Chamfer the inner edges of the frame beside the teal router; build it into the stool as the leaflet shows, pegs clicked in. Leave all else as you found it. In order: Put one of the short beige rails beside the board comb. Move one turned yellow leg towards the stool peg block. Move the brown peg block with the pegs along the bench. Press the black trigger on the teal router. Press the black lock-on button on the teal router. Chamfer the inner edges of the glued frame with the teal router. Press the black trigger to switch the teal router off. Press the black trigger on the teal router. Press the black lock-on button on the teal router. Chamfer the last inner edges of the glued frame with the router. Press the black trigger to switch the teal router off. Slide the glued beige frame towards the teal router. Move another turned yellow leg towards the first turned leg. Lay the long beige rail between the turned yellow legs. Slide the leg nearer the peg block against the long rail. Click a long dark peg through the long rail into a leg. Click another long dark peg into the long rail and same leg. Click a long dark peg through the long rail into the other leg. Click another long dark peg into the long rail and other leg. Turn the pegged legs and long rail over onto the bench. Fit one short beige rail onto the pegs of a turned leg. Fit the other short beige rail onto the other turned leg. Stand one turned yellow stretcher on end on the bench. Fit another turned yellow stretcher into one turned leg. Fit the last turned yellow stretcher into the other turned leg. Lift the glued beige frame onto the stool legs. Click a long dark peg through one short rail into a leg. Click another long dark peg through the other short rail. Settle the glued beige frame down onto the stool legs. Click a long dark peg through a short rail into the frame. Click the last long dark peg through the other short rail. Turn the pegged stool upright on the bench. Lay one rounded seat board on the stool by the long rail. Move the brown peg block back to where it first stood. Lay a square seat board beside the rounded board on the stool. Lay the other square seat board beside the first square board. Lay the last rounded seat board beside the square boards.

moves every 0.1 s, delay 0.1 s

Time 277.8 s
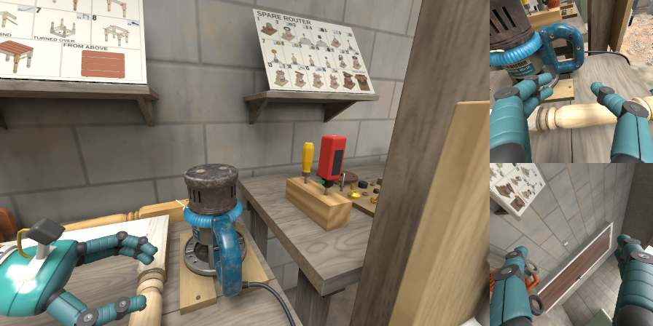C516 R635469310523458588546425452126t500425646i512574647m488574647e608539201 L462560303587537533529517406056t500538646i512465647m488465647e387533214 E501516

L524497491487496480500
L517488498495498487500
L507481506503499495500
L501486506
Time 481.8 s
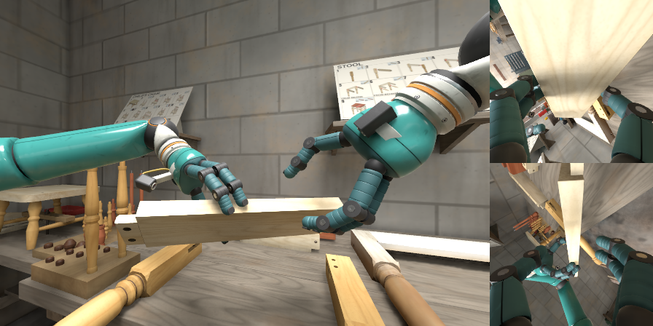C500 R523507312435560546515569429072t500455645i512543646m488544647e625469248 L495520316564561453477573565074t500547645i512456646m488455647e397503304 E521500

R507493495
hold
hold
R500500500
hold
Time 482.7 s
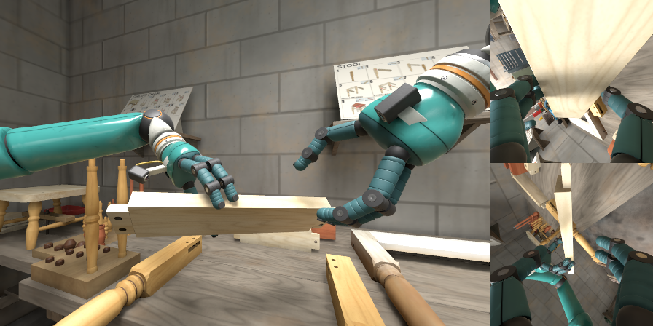C500 R526504310435561545515569429072t500455645i512543646m488544647e627466244 L490517318561567457469570565074t500547645i512456646m488455647e394499304 E521500

R502500500497503501500 L472468513501493510500e488464498
R505501499493507504500 L494473512e503482507
R508502498489512506500 L513485519501499500500
R511503498484516508500 L522495530504498500500
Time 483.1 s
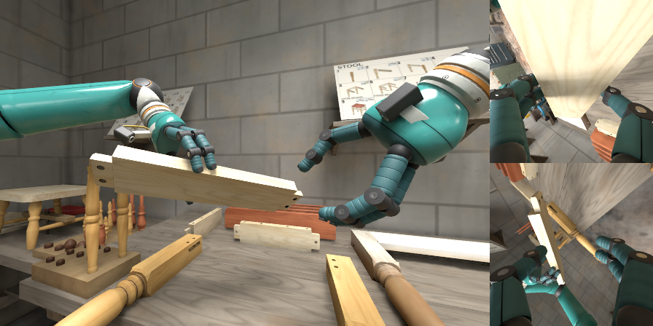C500 R527505310435561546507564424072t500455645i512543646m488544647e627466243 L482505325556574462457565563074t500547645i512456646m488455647e391486304 E521500

R513503498482519509500 L527500537507497501500
R513504499481520509500 L530501538508498502500
R512505499481520509500 L533500536509499503500
R512505500482521508500e501495496 L536499535511500504500
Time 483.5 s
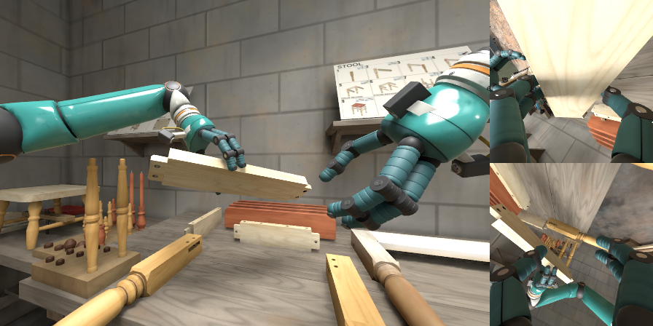C500 R533506309439565545476539411072t500455645i512543646m488544647e629466240 L494505341555578471453558567074t500547645i512456646m488455647e405488315 E521500

R512507500482521508500e501496497 L538498533512501505500
R511508501482521508500e499498500 L539496531514502506500
R510510502481521507500 L539497529515504508500
R510508504482522506500 L540492529518506508500
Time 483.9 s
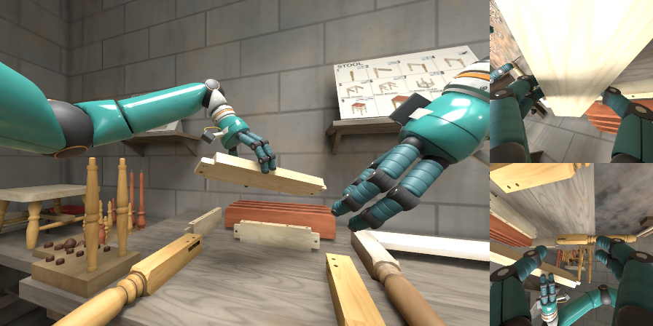C500 R538510310445571544445509417072t500455645i512543646m488544647e629465239 L510505355547587485451540577074t500547645i512456646m488456647e425485324 E521500

R510513504482523505500 L536499526518509509500
R509513505483523504500 L529502523518513508500
R509515507484523503500 L518511519516518506500
R508517508484523501500 L506523514512521503500
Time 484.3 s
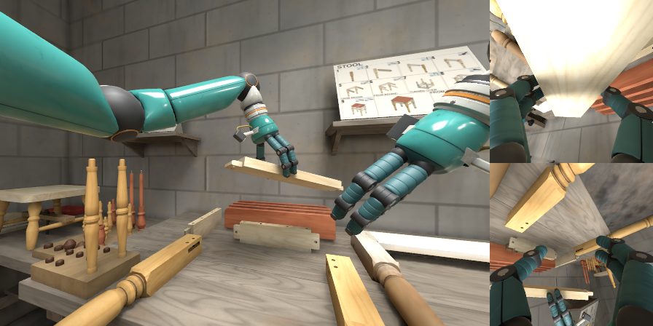C500 R542516312453579540421483442072t500455645i512543646m488544647e628466241 L524505367534594501462513592074t500547645i512456646m488455647e445478327 E521500

R508519510485524500500e490500517 L494533509507523499500
R507521512486525498500e488500520 L483540505504523496500
R507523514487525495500e482502526 L475541501502521494500
R506524516488525493500 L471538497501519493500
